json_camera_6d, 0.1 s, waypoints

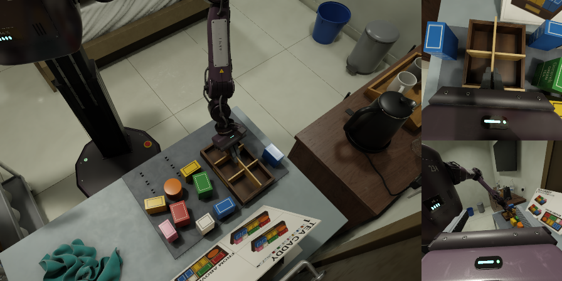R -519 -85 652, 92 -28 26, 36 87 -35, 110. L 94 64 1056, 32 80 51, -79 52 -31, 4. Base. Camera 1015, 2 -49 -87
{"right": {"position": [-0.519, -0.085, 0.652], "rotation": [0.130, -0.416, -0.900, 0.361, 0.865, -0.348], "gripper": 0.110}, "left": {"position": [0.094, 0.064, 1.056], "rotation": [0.515, 0.302, -0.802, -0.795, 0.519, -0.315], "gripper": 0.004}, "base": [0.000, 0.000, 0.000]}

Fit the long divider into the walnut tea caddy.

{"right": {"position": [-0.519, -0.084, 0.652], "rotation": [0.129, -0.417, -0.900, 0.361, 0.865, -0.349], "gripper": 0.110}, "left": {"position": [0.094, 0.066, 1.060], "rotation": [0.517, 0.304, -0.800, -0.794, 0.520, -0.315], "gripper": 0.000}, "base": [0.000, 0.000, 0.001]}
